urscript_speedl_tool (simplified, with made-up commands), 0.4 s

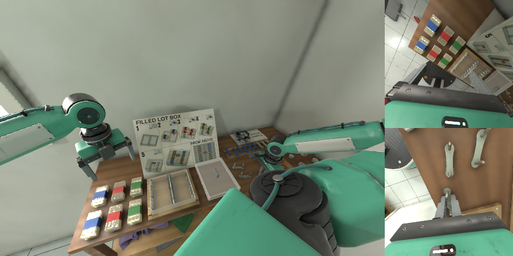R 355 573 391, -1 100 0, -17 0 99, 12. L -260 353 277, 0 100 0, 73 0 69, 110. Base. Camera 588, 0 58 82, 100 0 0

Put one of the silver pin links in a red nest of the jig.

right: speedl(in_tool([-0.004, 0.001, -0.056, 0.00, 0.00, 0.00]), a=5)
right: rq_move(255)
left: speedl(in_tool([0.000, 0.000, 0.000, 0.00, 0.00, 0.00]), a=5)
left: rq_move(0)
set_base([0.000, 0.000, 0.000])
